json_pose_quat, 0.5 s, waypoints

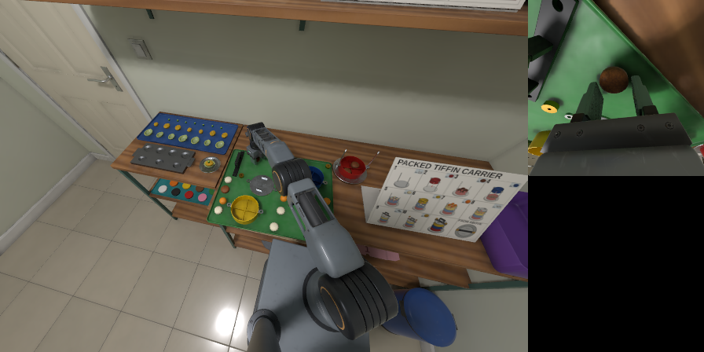R 587 368 27, 1 0 -100, 82 -57 1, 47. Base. Head 14 55. Camera 9 185 744, 55 14 -82, 25 -97 0
{"arm": {"position": [0.587, 0.368, 0.027], "rotation": [0.000, 0.886, 0.464, 0.005], "gripper": 0.047}, "base": [0.000, 0.000, 0.000], "head": [0.253, 0.968]}

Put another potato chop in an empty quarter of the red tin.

{"arm": {"position": [0.587, 0.368, 0.025], "rotation": [0.000, 0.886, 0.464, 0.007], "gripper": 0.040}, "base": [0.000, 0.000, -0.001], "head": [0.244, 0.966]}
